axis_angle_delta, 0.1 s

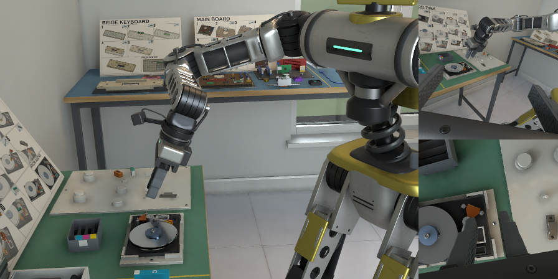R 471 -191 875, 37 -19 -91, -45 -89 1, 29. L 255 302 1074, 26 -96 -9, -96 -26 -3, 110. Base. Camera 845 663 1327, -49 -80 -35, -85 53 -3

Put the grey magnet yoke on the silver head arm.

right position: -0.6 -0.8 0.0; rotation: 0.00 0.00 1.00 9.0; gripper: 3.3
left position: 0.0 0.0 0.0
base: 0.0 0.0 0.0
